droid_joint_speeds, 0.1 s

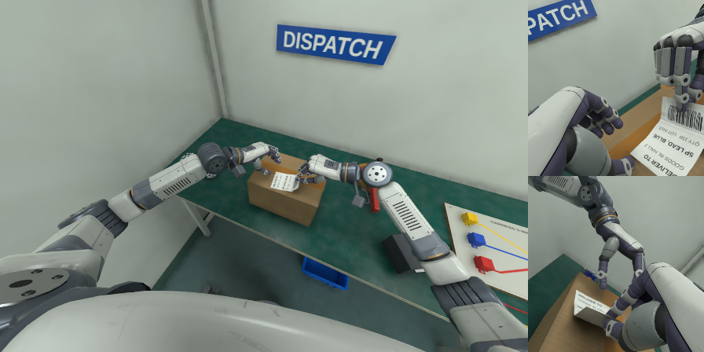R joints 30 33 -33 102 94 -53 -50, 522 -32 196, 14 56 -82, 20 79 58, 0, tips 15 38 123, 17 49 125, 6 45 63, -10 43 56, -22 42 51. L joints 36 44 -47 110 59 -34 14, 560 66 199, 20 -51 -84, -73 49 -47, 36, tips 15 -21 125, 21 -72 125, 4 -72 125, -13 -74 121, -27 -75 109. Torso joints 756. Base. Camera 126 16 663, 63 12 -77, 19 -98 0

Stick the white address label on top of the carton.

[0.01, -0.01, -0.02, 0.01, -0.03, 0.01, 0.03, 1.00, -0.001, -0.021, 0.000, -0.002, 0.023, 0.000, 0.000, 0.000, 0.000, 0.000, 0.000, 0.000, 0.000, 0.000, 0.000, -0.14, -0.19, -0.03, 0.01, -0.36, -0.01, 0.15, 0.62, 0.000, 0.000, 0.000, 0.000, 0.000, 0.000, 0.000, 0.000, 0.000, 0.000, 0.000, 0.000, 0.000, 0.000, 0.000, 0.000, 0.000, 0.000, 0.00]
